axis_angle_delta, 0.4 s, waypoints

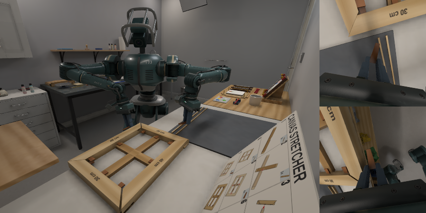R 384 -6 29, 15 25 -96, -47 -83 -29, 17. L 406 308 85, -4 -6 -100, -83 -55 6, 18. Base. Camera 1107 255 422, -93 -12 -35, -12 99 0

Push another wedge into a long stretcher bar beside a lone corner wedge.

right position: 0.0 0.0 0.0; rotation: 0.45 -0.75 0.49 0.1; gripper: 0.0
left position: 2.4 -9.5 0.0; rotation: -0.07 -0.05 -1.00 30.0; gripper: 0.0
base: 0.0 0.0 0.0
